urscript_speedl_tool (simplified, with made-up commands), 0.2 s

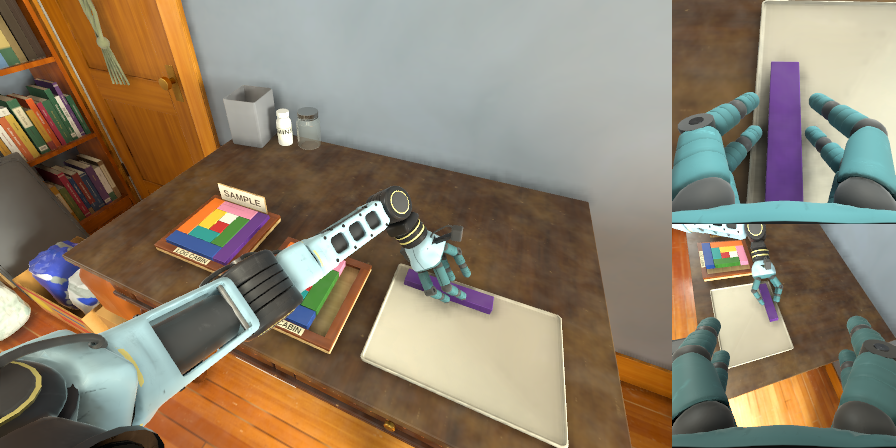R 465 238 225, -51 60 61, 68 -14 72, 112, tips 19 -66 131, 19 66 131, -19 66 131, -19 -66 131. L 244 543 410, 66 68 -31, -42 0 -91, 44, tips 19 30 131, 19 -30 131, -19 -31 131, -19 30 131. Base. Camera 582, 0 67 74, 100 0 0

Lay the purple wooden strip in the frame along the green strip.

right: speedl(in_tool([0.000, 0.000, 0.000, 0.00, 0.00, 0.00]), a=5)
right: rq_move(0)
right: set_thumb([0.000, 0.000, 0.000])
right: set_index([0.000, 0.000, 0.000])
right: set_middle([0.000, 0.000, 0.000])
right: set_ring([0.000, 0.000, 0.000])
left: speedl(in_tool([-0.004, -0.002, 0.000, 0.00, 0.00, 0.00]), a=5)
left: rq_move(155)
left: set_thumb([0.000, 0.000, 0.000])
left: set_index([0.000, 0.000, 0.000])
left: set_middle([0.000, 0.000, 0.000])
left: set_ring([0.000, 0.000, 0.000])
set_base([0.000, 0.000, 0.00])
